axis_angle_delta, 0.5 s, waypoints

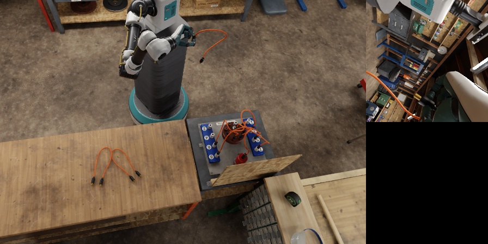R 420 -145 1447, 55 81 -19, -82 57 6, 2, tips 18 36 105, 18 61 107, 7 45 62, -10 43 56, -22 42 51. Base. Camera 1011 -856 2387, -28 36 -89, 65 76 10

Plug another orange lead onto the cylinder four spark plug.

position: 0.0 0.0 0.0; gripper: 0.0; thumb: 0.3 2.5 -1.6; index: 0.8 -3.0 -2.8; middle: 0.0 -0.1 0.1; ring: 0.0 0.0 0.0; little: 0.0 0.0 0.0
base: 0.7 0.7 -0.4
